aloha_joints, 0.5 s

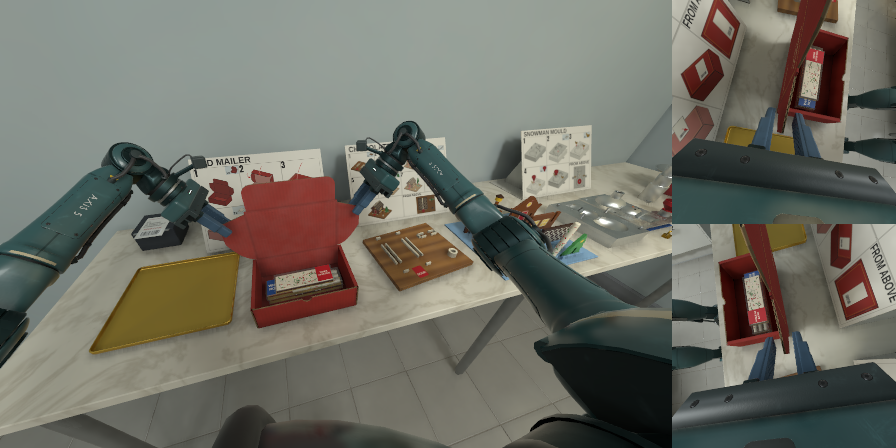R joints 65 36 -35 65 -93 101 -64, 578 -244 1000, 5 59 -81, 100 -7 1, 25. L joints 75 18 -50 54 -90 93 -63, 600 81 994, -5 -59 -81, -100 8 1, 25. Torso joints 374. Base. Camera 112 -28 1317, 76 -26 -59, -33 -95 0
[1.301, 0.316, -0.869, 0.941, -1.575, 1.625, -1.096, 0.23, 1.140, 0.628, -0.602, 1.136, -1.619, 1.762, -1.120, 0.22, 0.374, 0.000, 0.000, 0.000]

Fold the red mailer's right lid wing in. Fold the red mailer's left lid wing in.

[1.289, 0.313, -0.873, 0.951, -1.581, 1.608, -1.084, 0.17, 1.123, 0.627, -0.604, 1.150, -1.624, 1.743, -1.109, 0.17, 0.374, 0.000, 0.000, 0.000]
